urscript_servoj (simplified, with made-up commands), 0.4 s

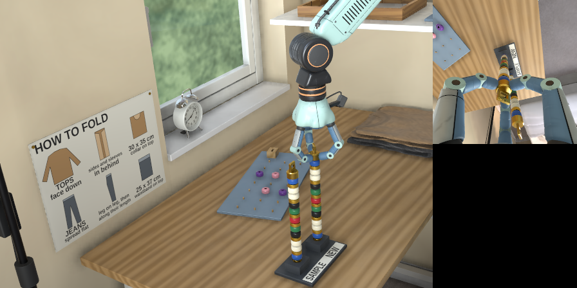R joints -48 17 110 -7 49 -79, 293 330 249, 0 0 -100, -66 75 0, 21, tips 0 -21 132, 14 9 132, -15 9 132. Torso joints 283. Base. Camera -259 1373 817, 57 -72 -40, -80 -59 -10
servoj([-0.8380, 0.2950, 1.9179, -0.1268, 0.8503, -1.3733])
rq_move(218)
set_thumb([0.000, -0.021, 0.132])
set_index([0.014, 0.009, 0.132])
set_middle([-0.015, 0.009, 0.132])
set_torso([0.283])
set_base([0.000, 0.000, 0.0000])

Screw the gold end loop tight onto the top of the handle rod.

servoj([-0.8340, 0.2964, 1.9147, -0.1242, 0.8520, -0.5252])
rq_move(245)
set_thumb([0.000, -0.018, 0.130])
set_index([0.008, 0.005, 0.128])
set_middle([-0.008, 0.004, 0.127])
set_base([0.000, 0.000, -0.0001])
